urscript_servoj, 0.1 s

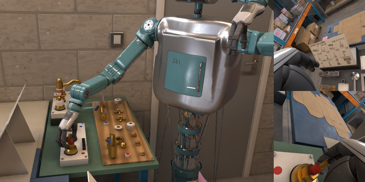R joints 37 25 -28 68 30 -54 7, 594 -275 63, 0 0 -100, 99 13 0, 33, tips 15 23 124, 21 71 125, 4 70 125. L joints 101 65 -49 116 86 -108 46, 401 318 531, 0 0 -100, -100 0 0, 96, tips 15 12 123, 21 -106 124, 4 -106 125. Torso joints 405. Base. Camera 1288 599 696, -75 -56 -34, -61 79 3
servoj([0.6460, 0.4283, -0.4881, 1.1809, 0.5221, -0.9404, 0.1305]) # right
rq_move(168) # right
set_thumb([0.015, 0.023, 0.124]) # right
set_index([0.021, 0.071, 0.125]) # right
set_middle([0.004, 0.070, 0.125]) # right
servoj([1.7694, 1.1398, -0.8531, 2.0326, 1.4952, -1.8843, 0.8072]) # left
rq_move(0) # left
set_thumb([0.015, 0.012, 0.123]) # left
set_index([0.021, -0.106, 0.124]) # left
set_middle([0.004, -0.106, 0.125]) # left
set_torso([0.405])
set_base([0.000, 0.000, 0.0000])

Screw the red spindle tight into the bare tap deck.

servoj([0.6526, 0.4151, -0.5006, 1.1786, 0.5334, -0.9389, 0.1065]) # right
set_index([0.021, 0.069, 0.125]) # right
servoj([1.7708, 1.1378, -0.8533, 2.0336, 1.4953, -1.8861, 0.8095]) # left
set_base([0.000, 0.000, 0.0004])
